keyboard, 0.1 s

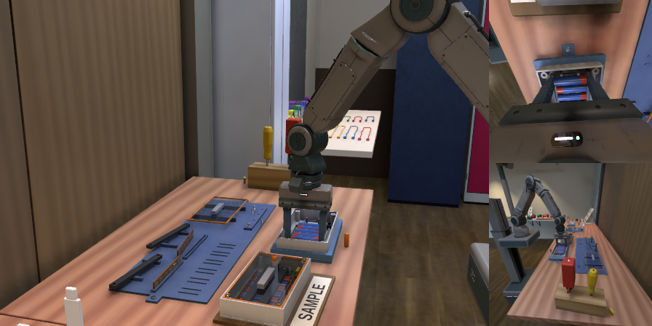R 132 438 1088, 0 100 0, -96 0 27, 64. Base. Camera 470, 0 24 97, 100 0 0

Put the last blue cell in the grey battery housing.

> f3 x10
